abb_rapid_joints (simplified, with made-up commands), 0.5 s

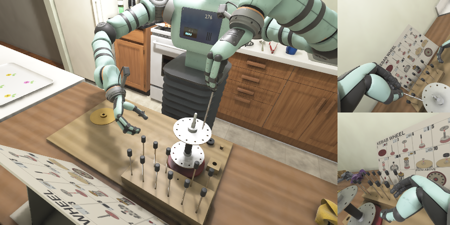R joints 65 37 -70 74 -77 24 -143, 570 28 151, -22 88 -43, 97 15 -18, 40, tips 13 13 105, 18 66 105, 3 66 105. L joints 78 64 -47 98 102 -97 68, 548 215 349, 1 0 -100, -98 20 -1, 6, tips 13 -28 104, 18 -44 105, 3 -48 106. Torso joints 342. Base. Camera 914 287 541, -71 -34 -62, -48 87 7
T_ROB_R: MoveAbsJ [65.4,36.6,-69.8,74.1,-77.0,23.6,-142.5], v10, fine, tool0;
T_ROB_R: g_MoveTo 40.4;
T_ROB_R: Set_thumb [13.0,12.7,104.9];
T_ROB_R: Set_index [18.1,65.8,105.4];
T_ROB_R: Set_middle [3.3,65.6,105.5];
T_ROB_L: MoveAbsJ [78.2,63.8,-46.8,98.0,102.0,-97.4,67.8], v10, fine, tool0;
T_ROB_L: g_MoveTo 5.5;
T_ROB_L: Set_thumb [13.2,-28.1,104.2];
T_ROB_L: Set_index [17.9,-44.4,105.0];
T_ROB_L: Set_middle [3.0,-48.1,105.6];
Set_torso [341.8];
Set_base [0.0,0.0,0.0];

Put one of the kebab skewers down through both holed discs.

T_ROB_R: MoveAbsJ [65.5,36.5,-69.9,73.9,-77.0,23.7,-142.5], v10, fine, tool0;
T_ROB_R: Set_thumb [13.1,12.8,104.9];
T_ROB_R: Set_index [18.1,66.4,105.5];
T_ROB_R: Set_middle [3.4,65.6,105.4];
T_ROB_L: MoveAbsJ [86.4,66.5,-58.7,115.7,104.9,-110.6,110.6], v150, fine, tool0;
T_ROB_L: g_MoveTo 0.0;
T_ROB_L: Set_thumb [13.1,-30.5,103.5];
T_ROB_L: Set_index [17.8,-43.7,104.7];
T_ROB_L: Set_middle [3.2,-46.4,104.7];
Set_base [0.0,-0.1,0.0];
